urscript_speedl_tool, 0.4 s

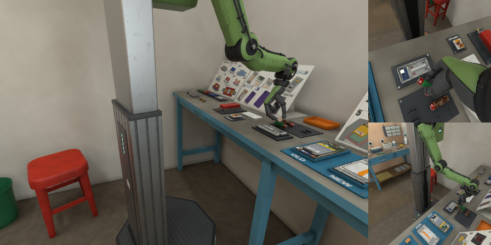R 424 261 773, 36 82 -45, -74 55 39, 14, tips 15 33 124, 23 61 125, 7 61 126, -10 42 58. Base. Camera 319, 0 35 94, 100 0 0

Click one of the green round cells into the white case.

speedl(in_tool([0.064, 0.038, -0.008, -0.34, -0.48, -1.32]), a=5)
rq_move(255)
set_thumb([0.000, 0.000, 0.000])
set_index([0.000, 0.000, 0.000])
set_middle([0.000, 0.000, 0.000])
set_ring([0.000, 0.000, 0.000])
set_base([0.000, 0.000, 0.000])
